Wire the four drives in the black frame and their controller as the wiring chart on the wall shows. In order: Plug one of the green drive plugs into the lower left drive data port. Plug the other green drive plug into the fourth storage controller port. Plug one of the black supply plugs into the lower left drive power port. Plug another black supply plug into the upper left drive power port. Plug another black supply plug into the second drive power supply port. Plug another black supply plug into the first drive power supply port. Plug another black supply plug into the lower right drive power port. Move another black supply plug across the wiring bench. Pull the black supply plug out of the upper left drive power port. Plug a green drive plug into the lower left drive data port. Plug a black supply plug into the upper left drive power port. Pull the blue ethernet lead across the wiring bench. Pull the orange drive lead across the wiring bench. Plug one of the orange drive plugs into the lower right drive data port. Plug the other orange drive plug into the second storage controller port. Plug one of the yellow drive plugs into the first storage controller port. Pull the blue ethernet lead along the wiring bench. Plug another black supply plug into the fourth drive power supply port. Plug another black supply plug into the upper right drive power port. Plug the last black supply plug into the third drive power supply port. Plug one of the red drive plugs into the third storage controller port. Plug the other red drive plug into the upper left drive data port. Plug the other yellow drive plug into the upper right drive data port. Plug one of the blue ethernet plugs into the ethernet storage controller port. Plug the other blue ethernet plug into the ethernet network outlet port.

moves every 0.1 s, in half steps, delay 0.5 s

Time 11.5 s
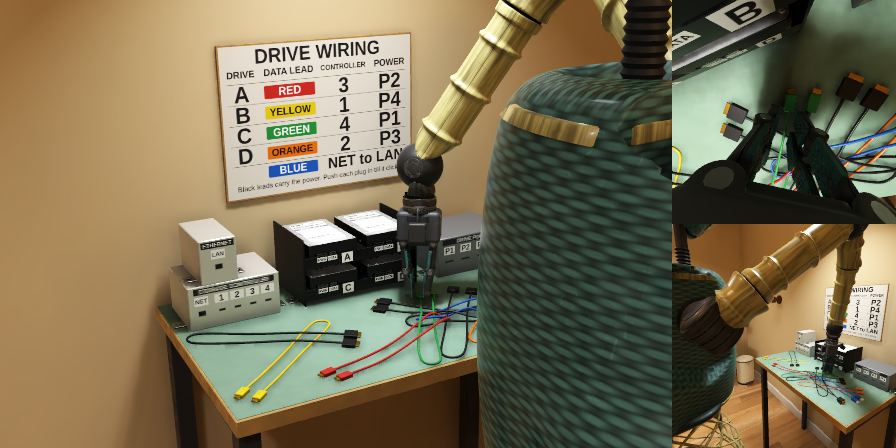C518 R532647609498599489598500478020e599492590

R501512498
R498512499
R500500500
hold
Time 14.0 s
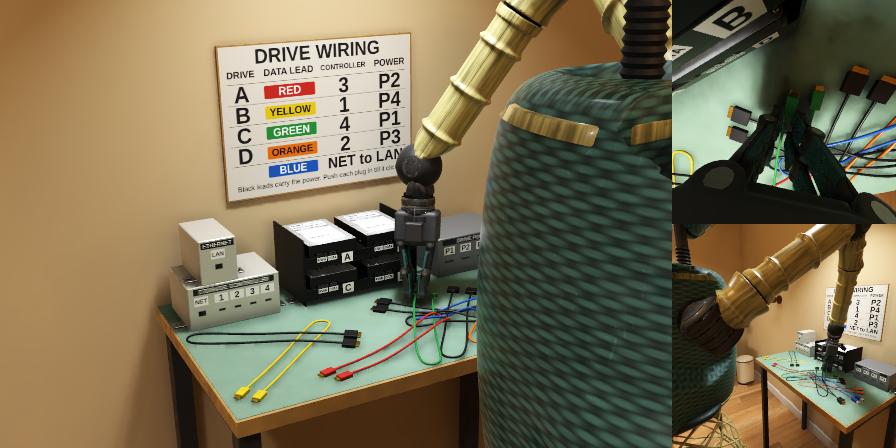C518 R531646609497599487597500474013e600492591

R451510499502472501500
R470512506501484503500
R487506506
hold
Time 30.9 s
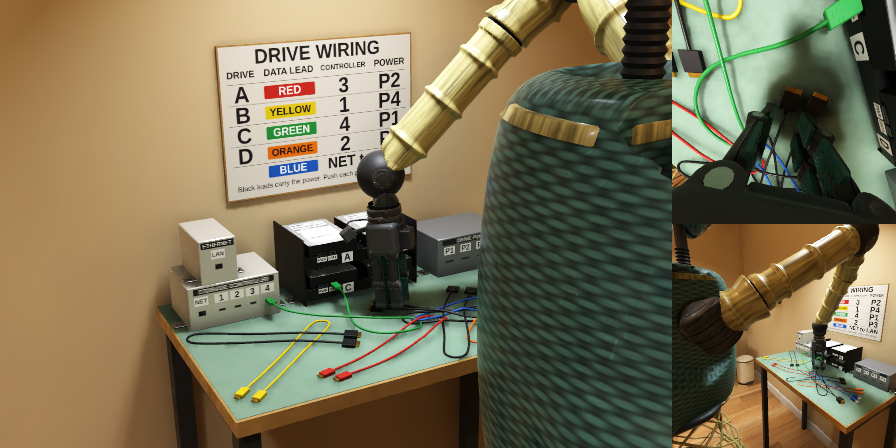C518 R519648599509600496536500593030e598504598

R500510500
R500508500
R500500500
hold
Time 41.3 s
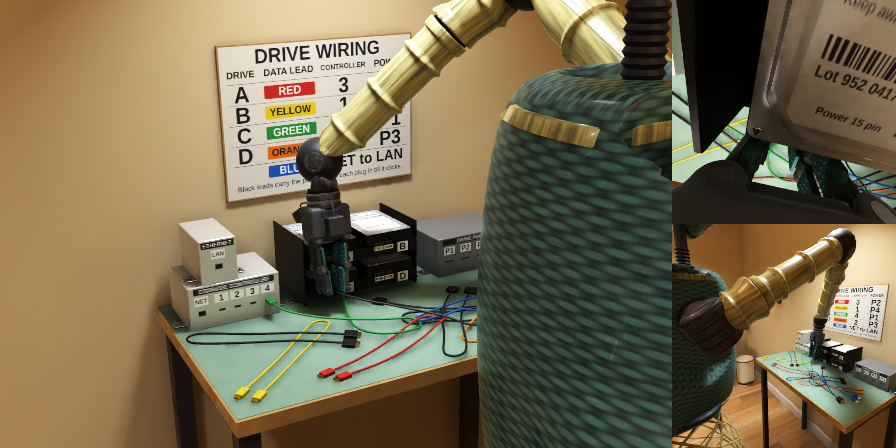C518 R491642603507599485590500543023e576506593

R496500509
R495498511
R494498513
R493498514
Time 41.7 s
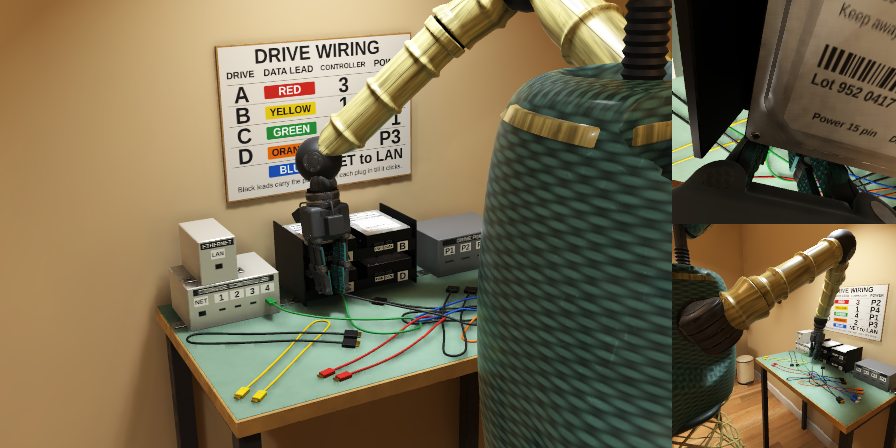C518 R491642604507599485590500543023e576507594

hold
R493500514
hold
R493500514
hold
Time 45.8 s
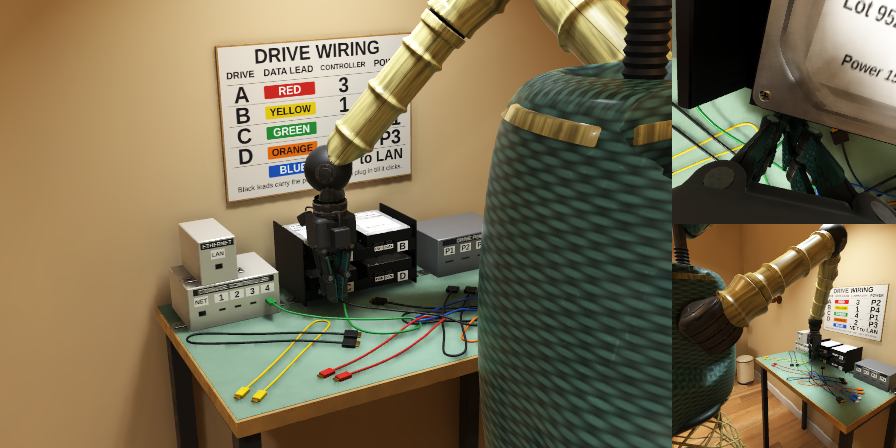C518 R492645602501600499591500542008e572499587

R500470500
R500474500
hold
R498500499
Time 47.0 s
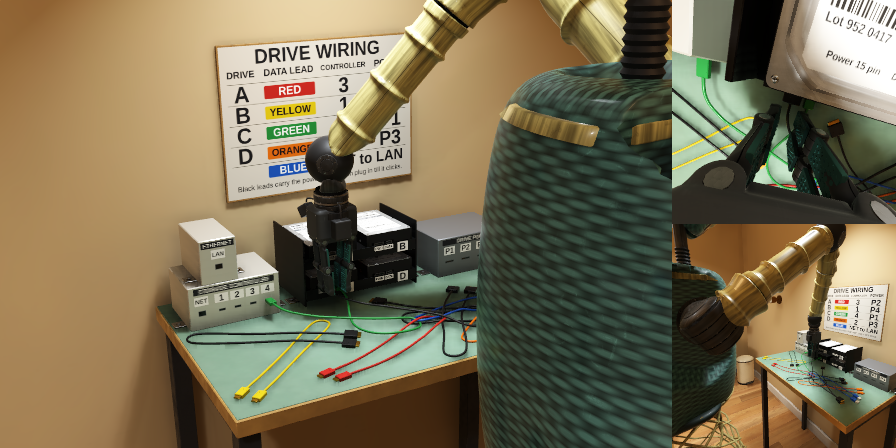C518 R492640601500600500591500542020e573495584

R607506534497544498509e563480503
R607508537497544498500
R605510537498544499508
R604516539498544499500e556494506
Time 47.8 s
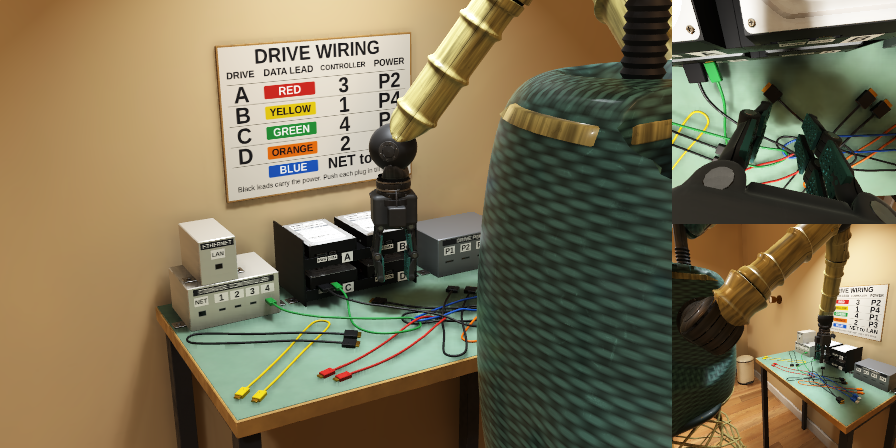C518 R523637606500600497600500503042e594485583

R517524506499508497500
R508514503
hold
hold
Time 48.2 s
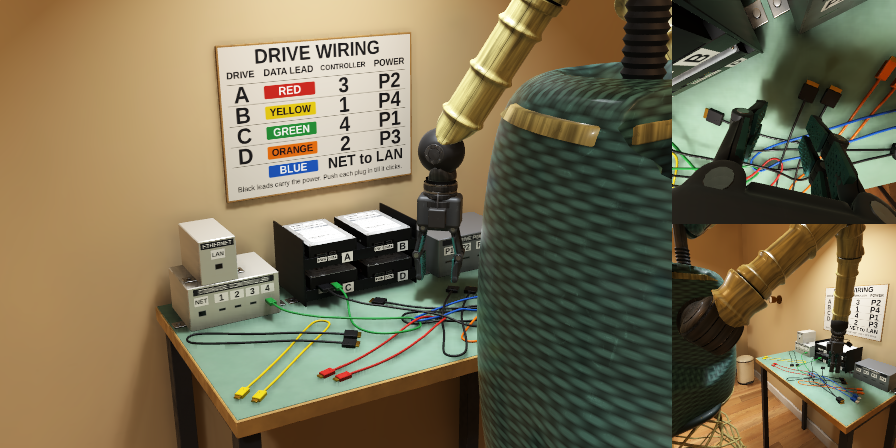C518 R544642614498600495596501472053e605485585

hold
hold
hold
hold
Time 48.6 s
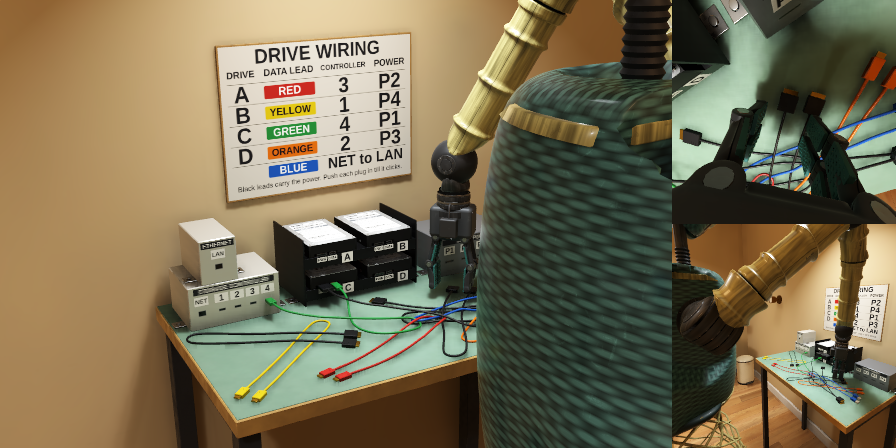C518 R550647616498600494594500465053e605487587

hold
hold
R498500499500500500477
R498502496
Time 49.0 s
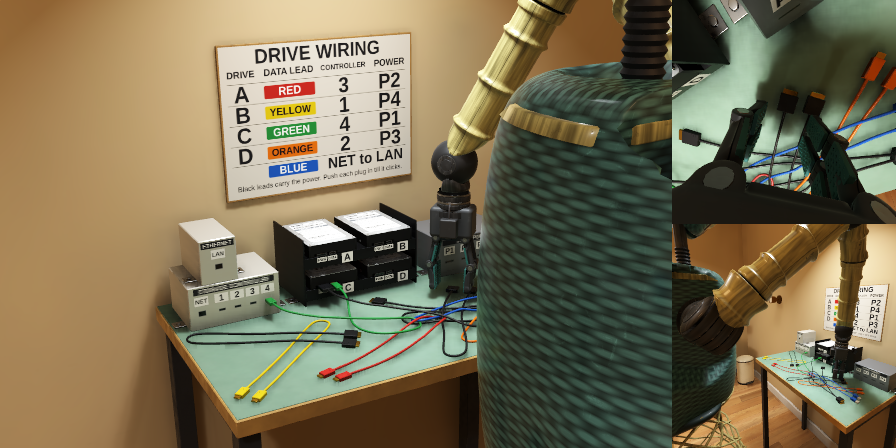C518 R550647616498600495594500465053e605487587

R495504492499498502500
R494504491499496502500
R494504491499496502500
R495506492
R498510496500498500500
R500512500
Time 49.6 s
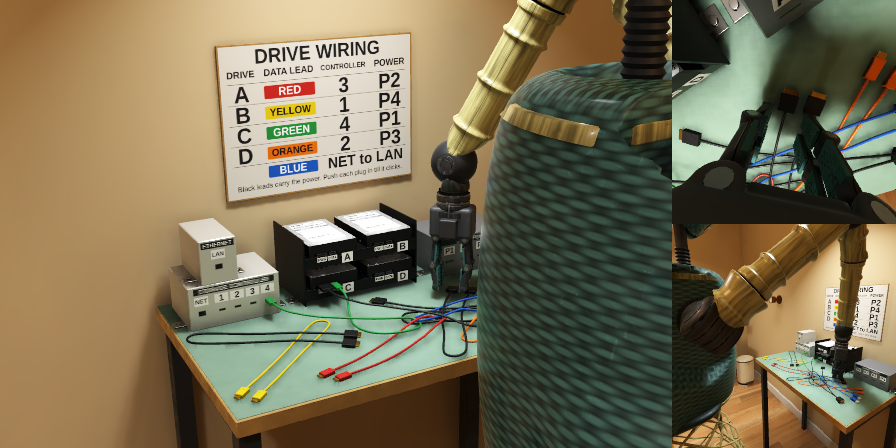C518 R549647616498600495594500465031e604487587

R500512500
R500510500
R498510499
hold
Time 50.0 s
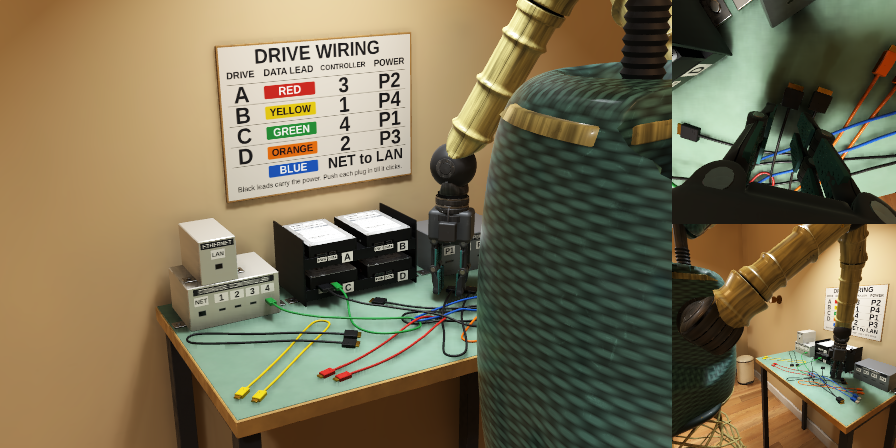C518 R548649614497600494594500467030e604488588

R500500500
hold
hold
hold
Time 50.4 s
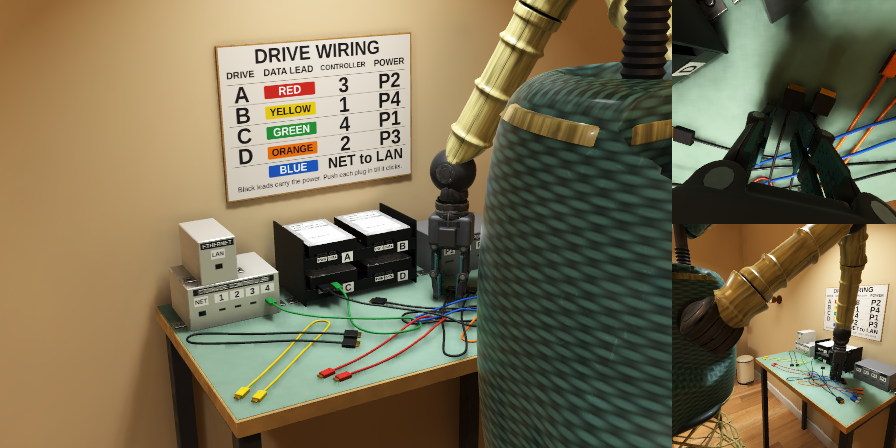C518 R548651614498600494595500468030e603490589

hold
hold
R503500507
R504498512
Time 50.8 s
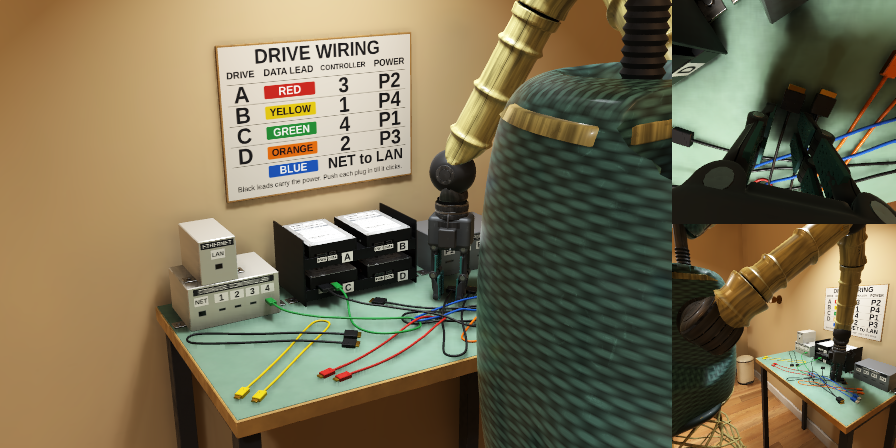C518 R548651614498600494595500468030e602490589

R503500509
R501500503500500500492
hold
hold
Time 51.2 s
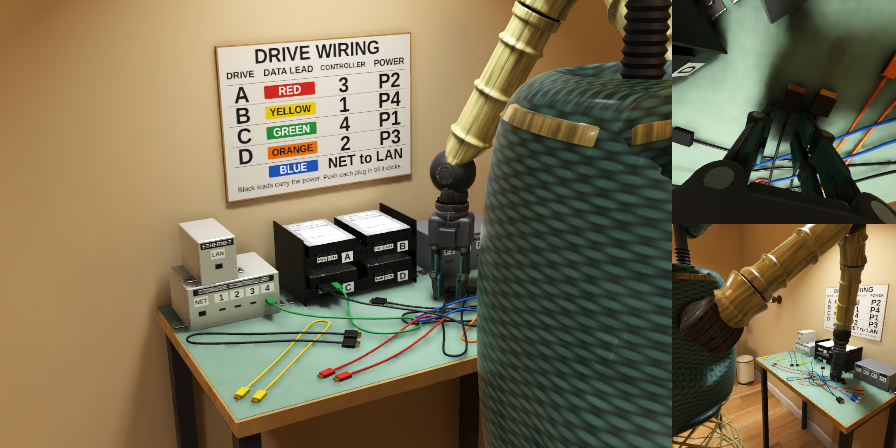C518 R548651614498600494595500468030e602490589

R500500500500500500497
R500500500500500500490
R500500500500500500490
R500500500500500500490
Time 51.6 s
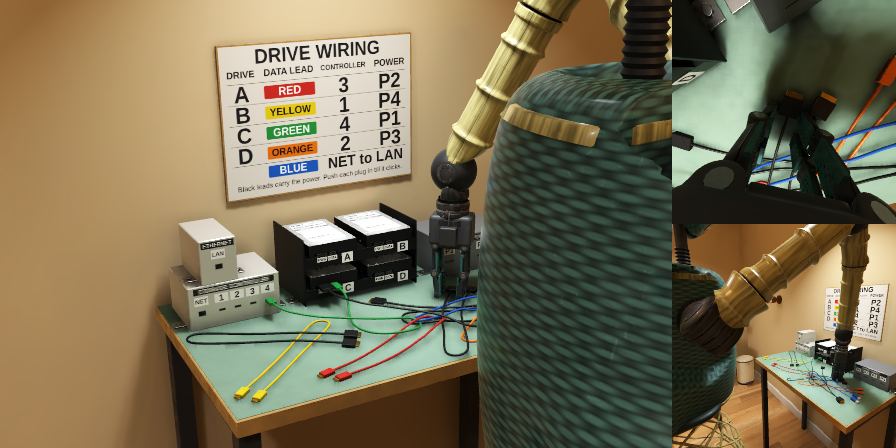C518 R549651616498600494595500468024e604490590

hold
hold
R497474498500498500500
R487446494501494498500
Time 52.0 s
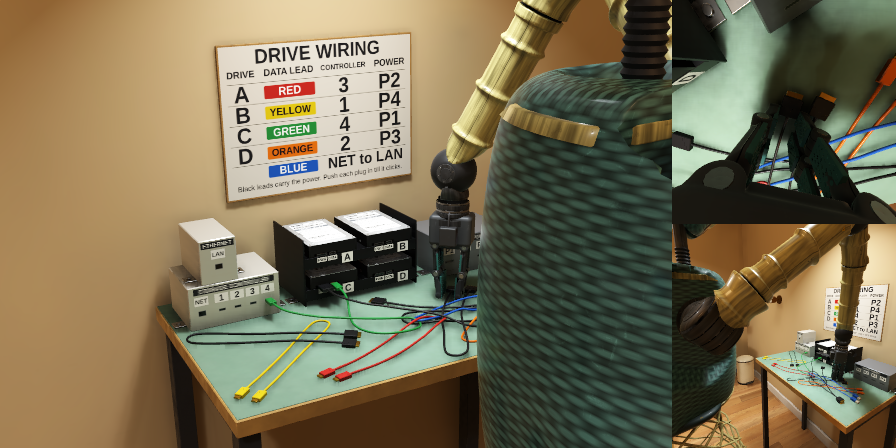C518 R549651616498600494595500468023e604490590

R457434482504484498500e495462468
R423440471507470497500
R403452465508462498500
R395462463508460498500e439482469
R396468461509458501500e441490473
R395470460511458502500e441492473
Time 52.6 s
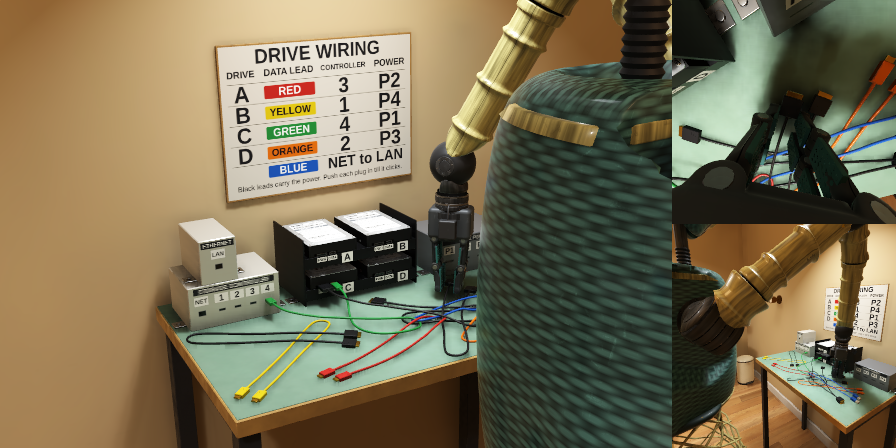C518 R548646616498600494595500470023e605487587

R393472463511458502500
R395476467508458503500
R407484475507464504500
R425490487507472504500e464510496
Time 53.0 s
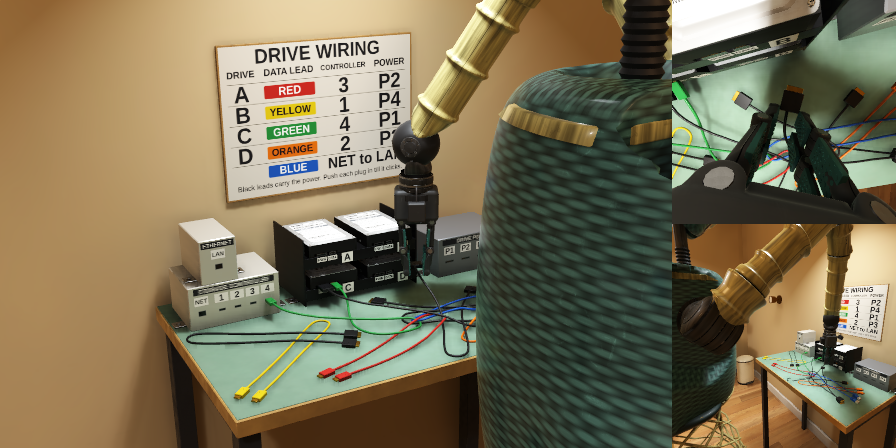C518 R529635609500600500600500495023e594481579

R448498495505482503500
R468504501502488501500
R483506503
R493502503501498503500
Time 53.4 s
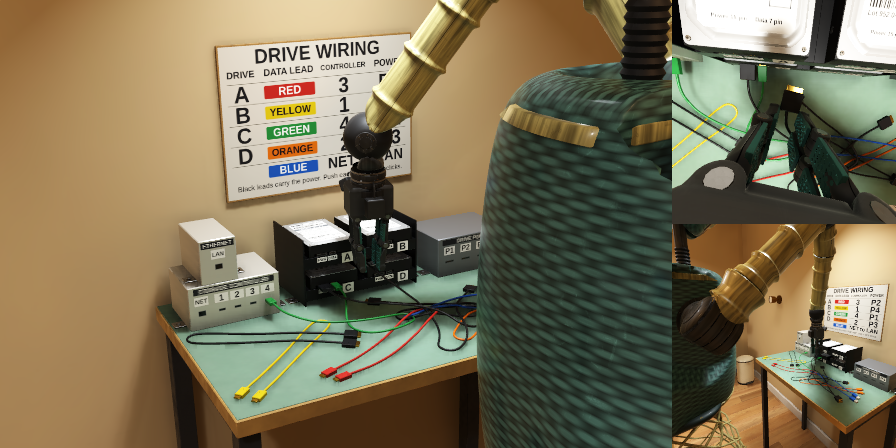C518 R506629601499600507596499527023e581480574

R500500500
hold
hold
hold
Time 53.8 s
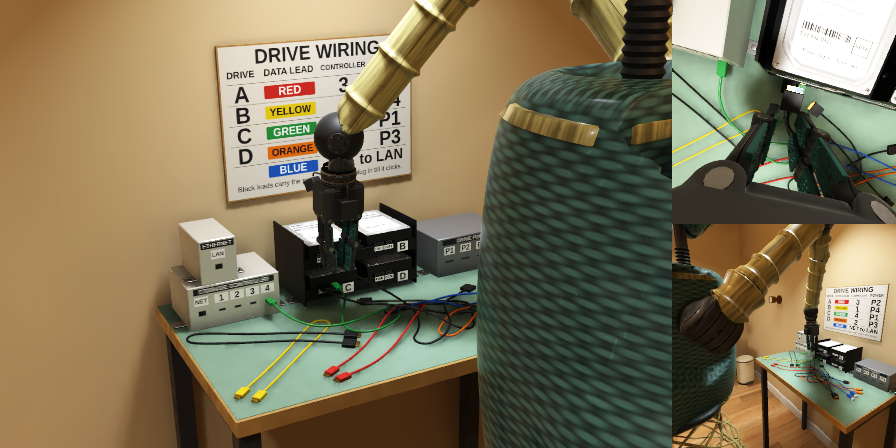C518 R493628599496599510591499542023e575482574

hold
hold
hold
hold
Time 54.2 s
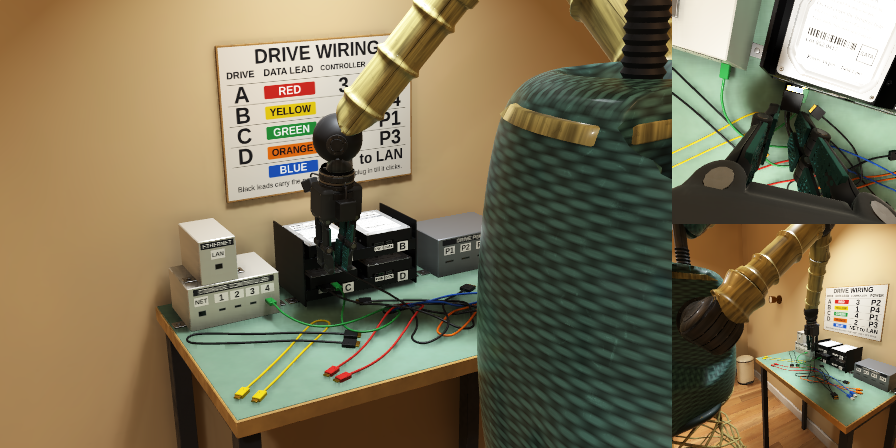C518 R493628599495599510591500543023e575483574

hold
R499496502
R498496506
R498498506
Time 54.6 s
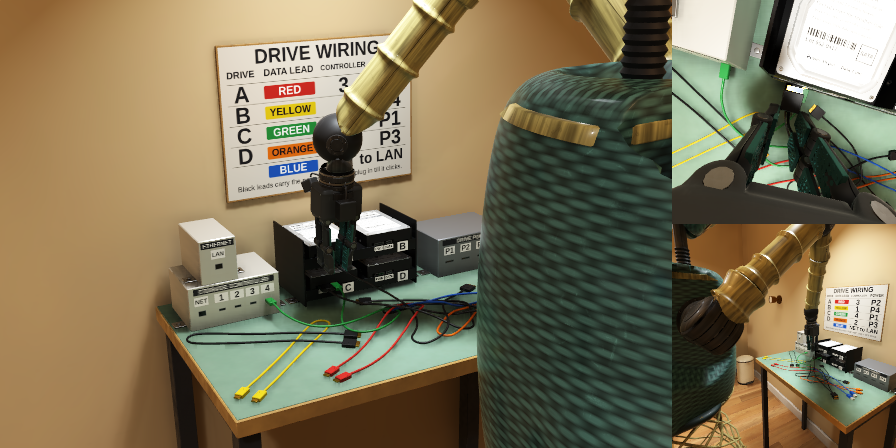C518 R493628599495599510591500542023e575483574

R497502505
R495504504
R494504506
R497504508
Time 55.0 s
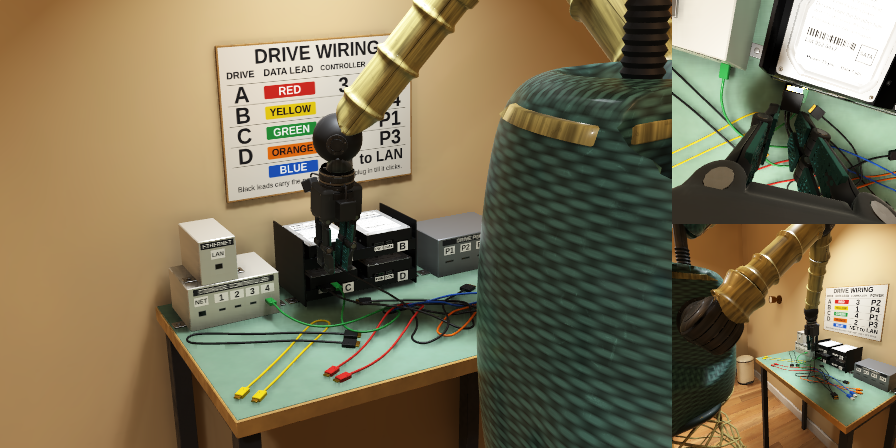C518 R493628600495599510591500542023e575483574

R498502511500500500500
R494500513
R492498516
R490498520
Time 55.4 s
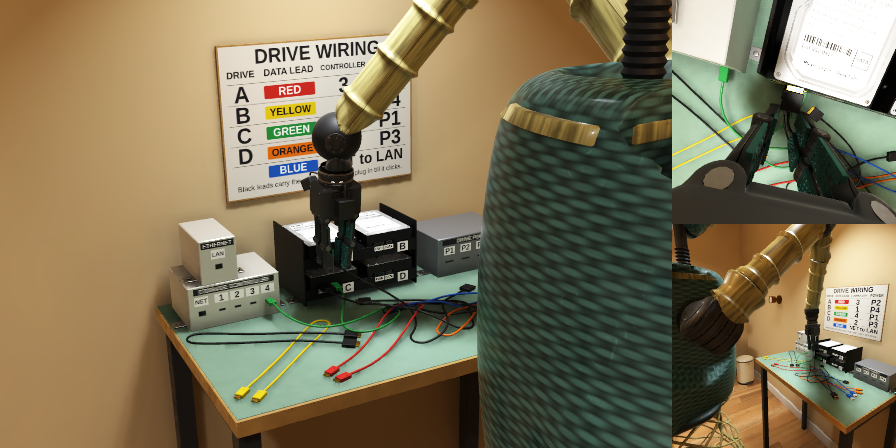C518 R492628601495599510591500542023e575483575

R489498521
R489496521
hold
hold
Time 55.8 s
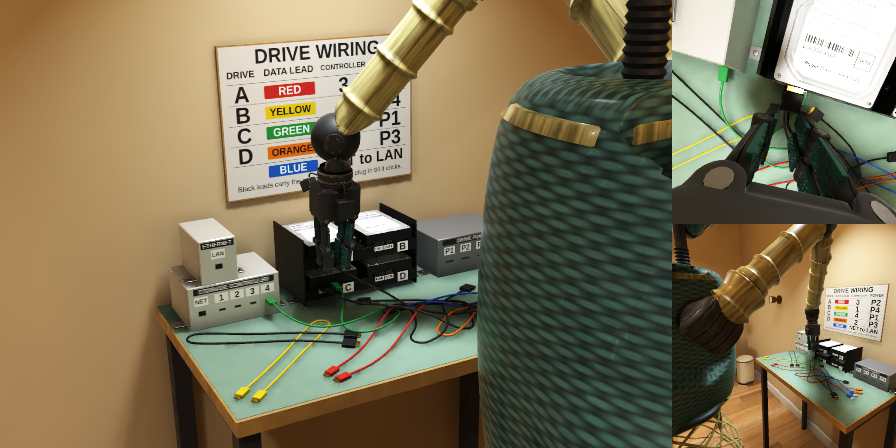C518 R492629601496600509590500543023e575484576

hold
hold
hold
hold
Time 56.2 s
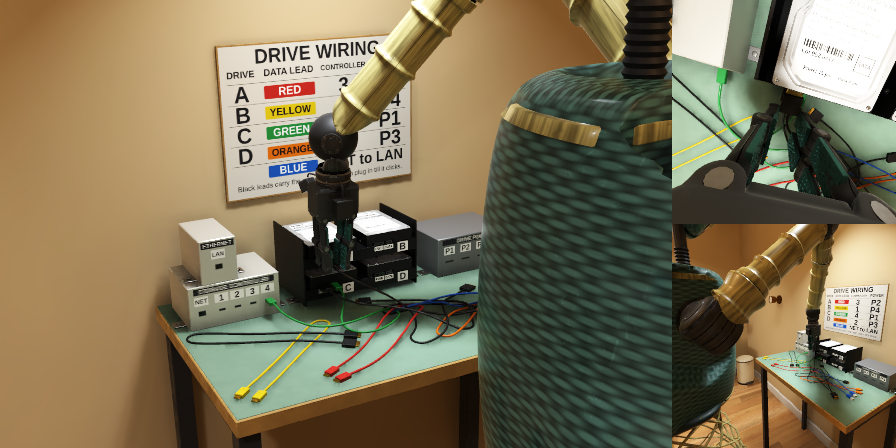C518 R492629602497600508591500542023e575485577

R499498504
R502500497
R503502495
R503500495
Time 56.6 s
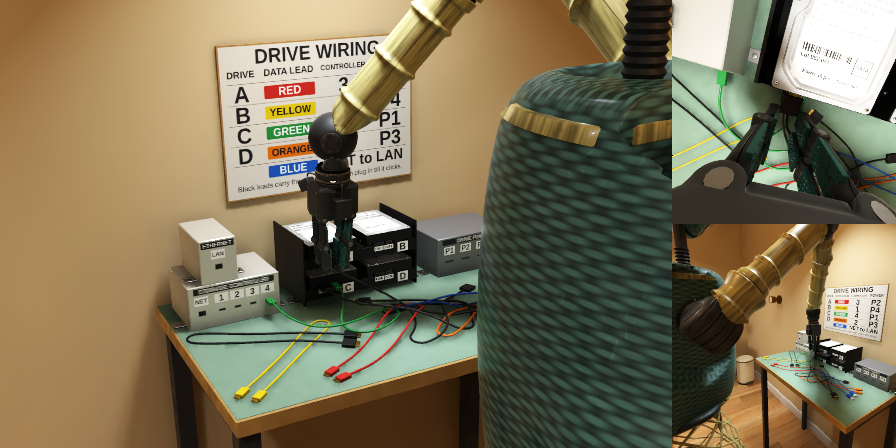C518 R492629602496600508591500542023e575485577

hold
hold
R502498501
R499498504
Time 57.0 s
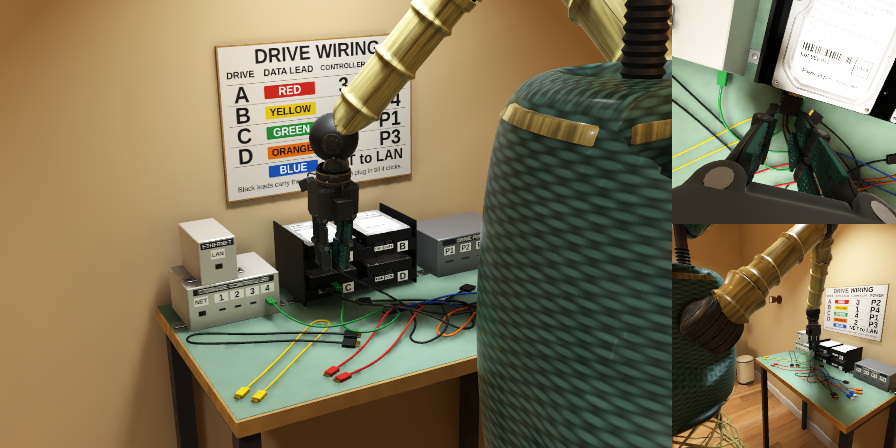C518 R492629602495599510591500542023e574484576

R497496508e506508509
R493496510
R493496514
R491496518
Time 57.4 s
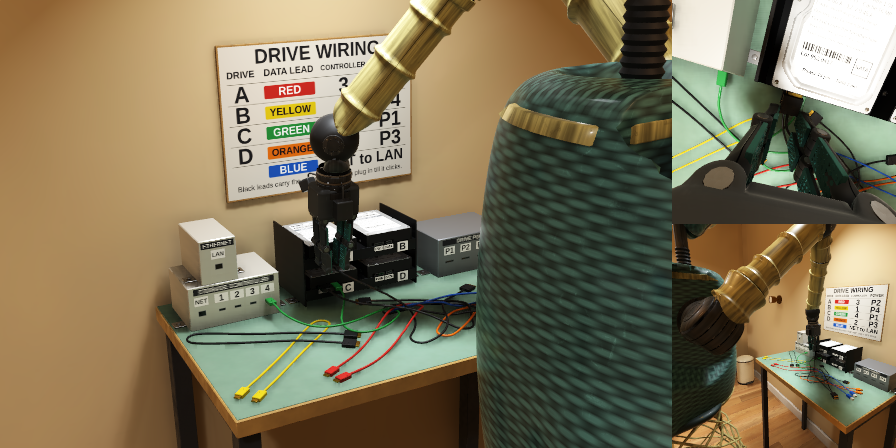C518 R492629602495599510591500543023e574484575

hold
hold
hold
hold
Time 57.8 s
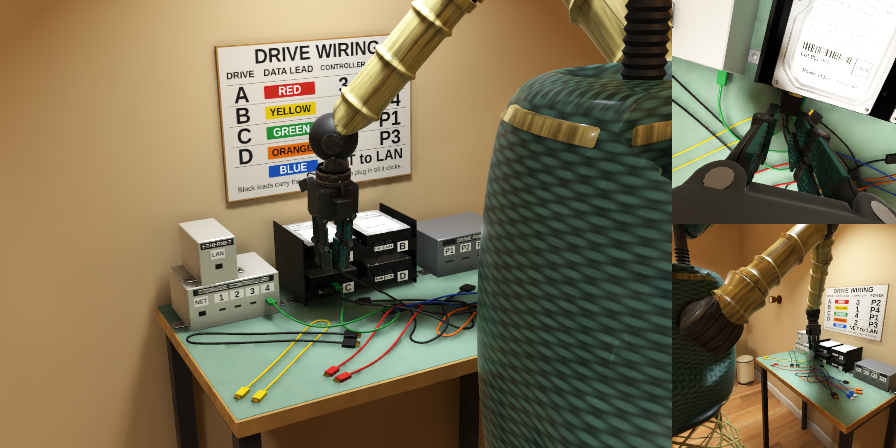C518 R492629602496600509590500543023e575486577

hold
hold
R498500503
R502502497
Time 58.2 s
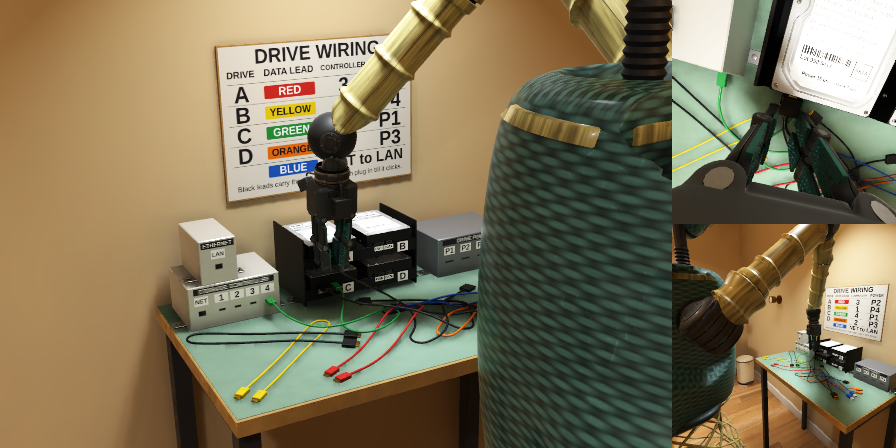C518 R491629603496600508591500542023e575486577

R503502495
R503500495500500500500
hold
hold
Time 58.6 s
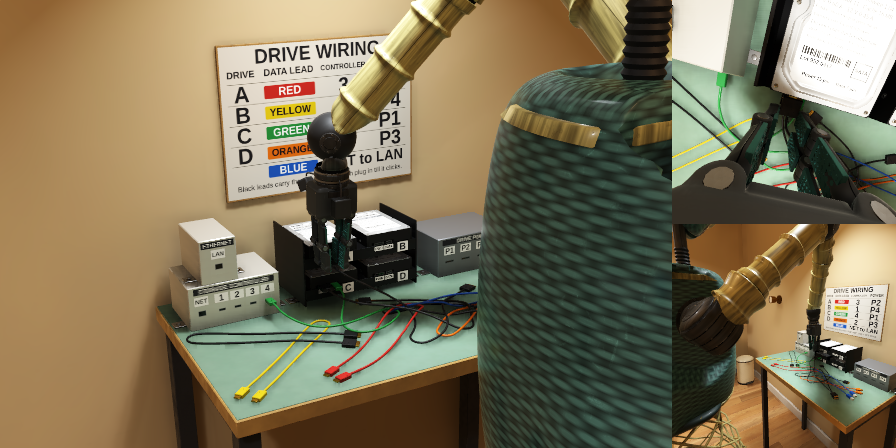C518 R491629603497600508591500542023e575486577

R501500498500500500510
R501500498500500500505
R505500489
R506500480498500499500
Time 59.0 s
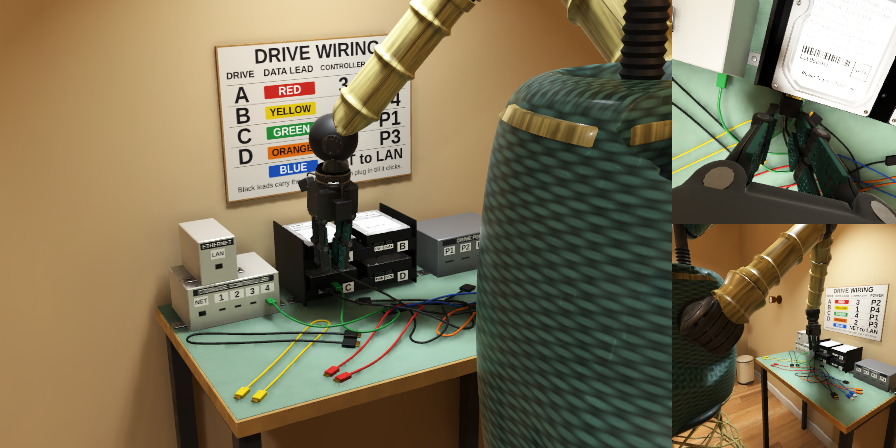C518 R491629603495599510591500542023e574485576

R503498481487500494500
R502494489479500491481
R502498501483500494500
hold
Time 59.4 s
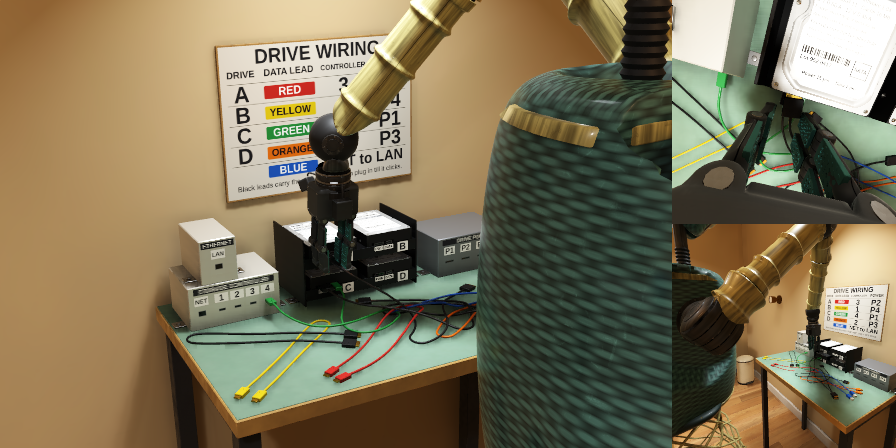C518 R491629603495599511590500543030e574484575

R495498504
R491498511
R492500516e499510509
R492500519e501510510
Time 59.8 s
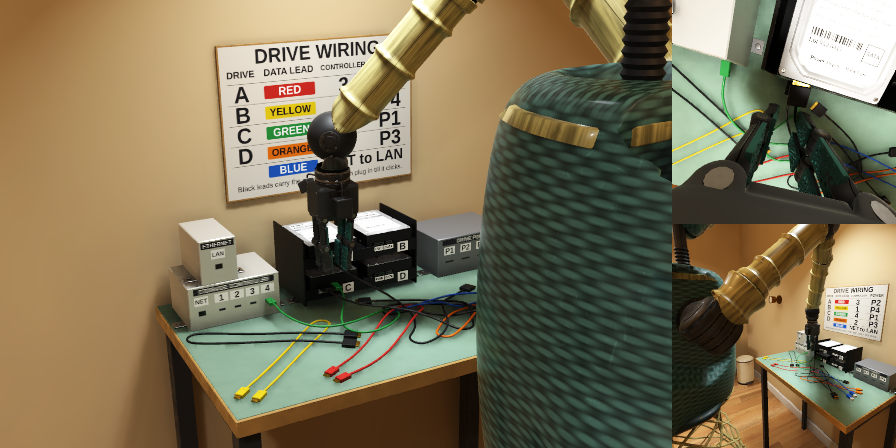C518 R492628599499600503591500543016e577487579

R492498523e500506507
R491500525e499504502
Re497500498
hold
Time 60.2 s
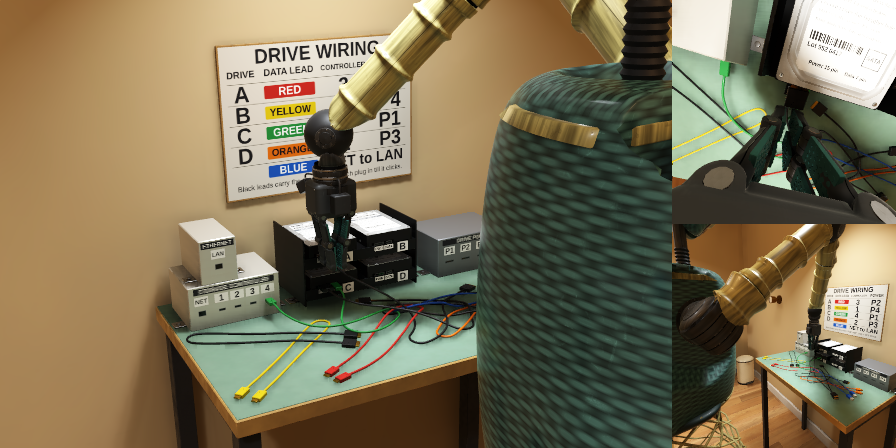C518 R492628600500600499590500543008e578489582

R492502523
hold
hold
hold
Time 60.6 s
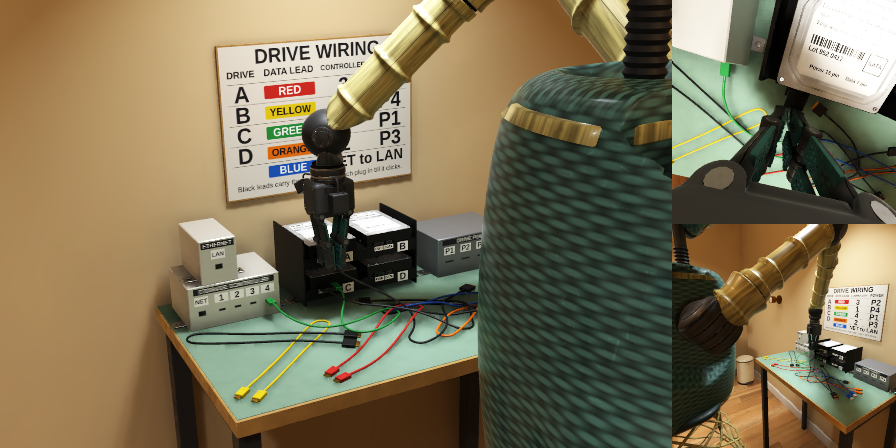C518 R491628601501600498590500543009e578491583

R498498511493502496500
R504494501480502490506
R506498499486502493500
hold
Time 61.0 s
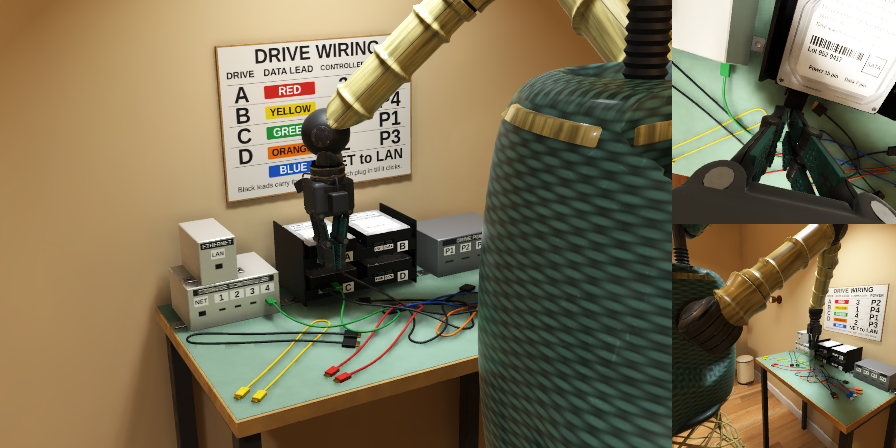C518 R491628601501600497590500543008e578491584

hold
R499500497500500500500
R500510500e500508507
R500516500e497512508
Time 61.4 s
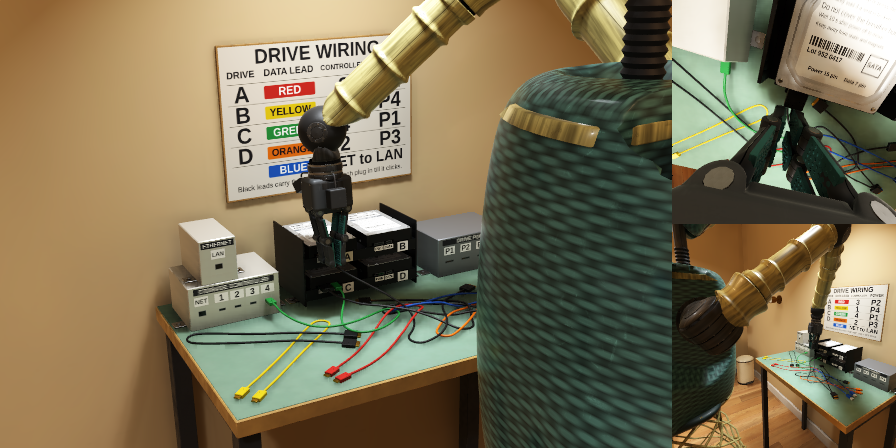C518 R492627601505599489590500543012e580494587

R499510497e496508502
Re497502501
R500500500500500500494
hold
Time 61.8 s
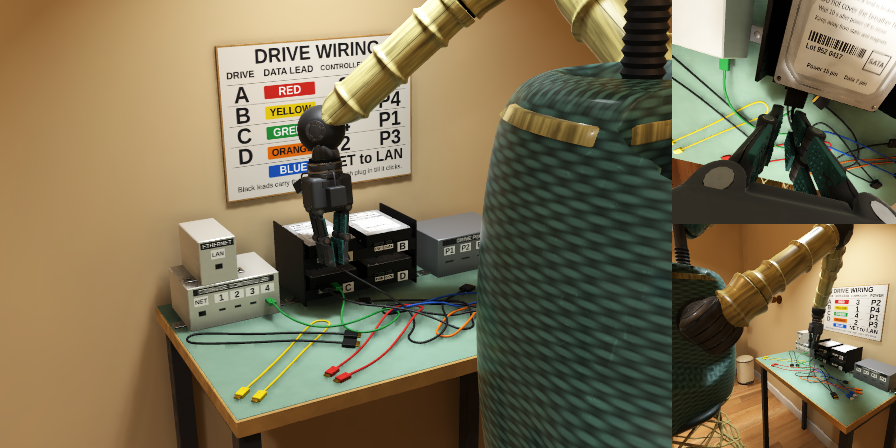C518 R492627601506599487591500542014e580495587

hold
hold
hold
R497500505
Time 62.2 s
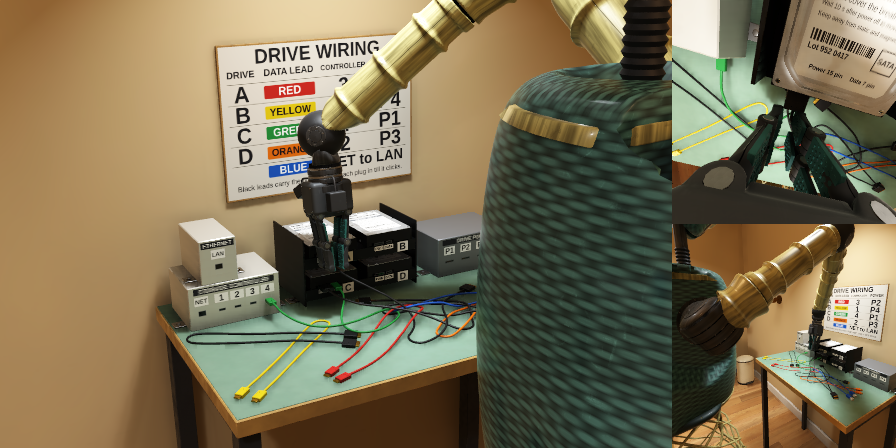C518 R492629601506599487591500542014e580497588

R495500508
R495498508
R495494508
R496494509
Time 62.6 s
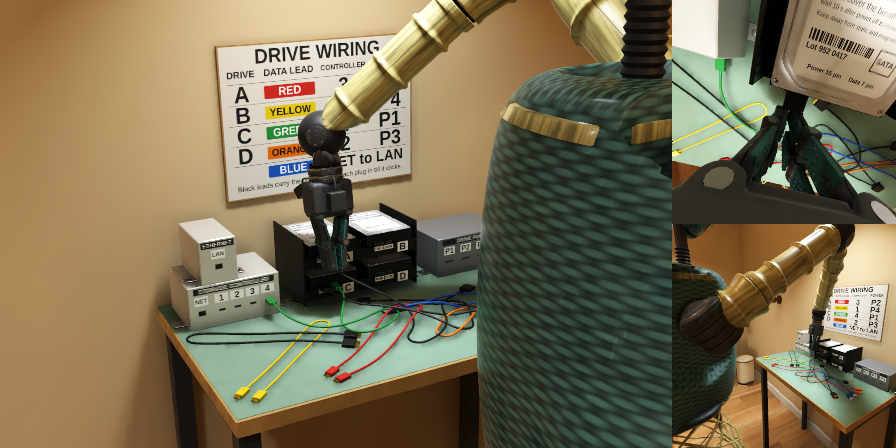C518 R492629601506599487591500542007e580497588

R496492509
R494492513
R495492516
R494496517
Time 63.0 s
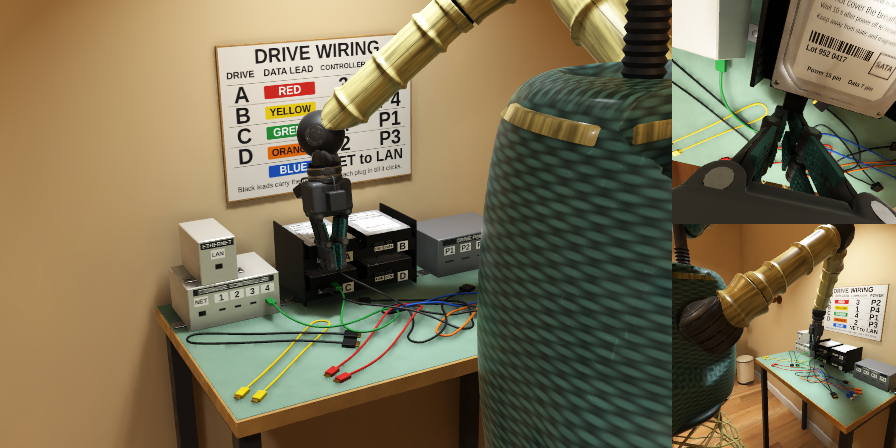C518 R492629601506599487591500542007e580497589

R491498521
R490498522
hold
hold
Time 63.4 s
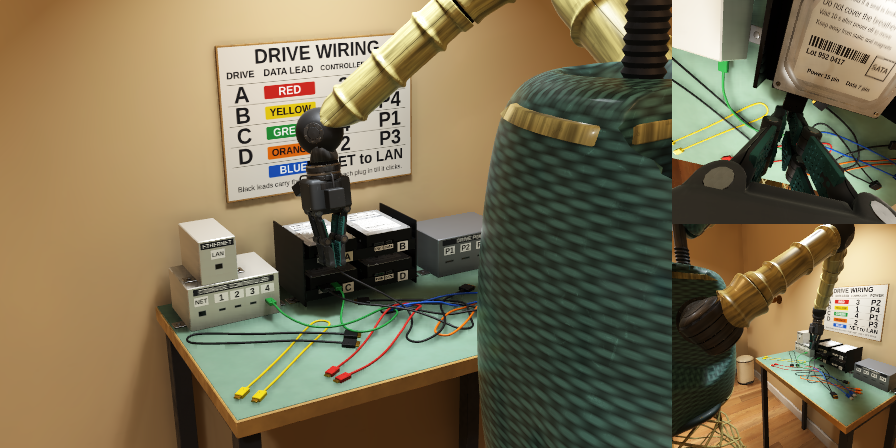C518 R491628602506599486591500542007e580497589

R497498508
R504498498506500502512
R504498493
hold
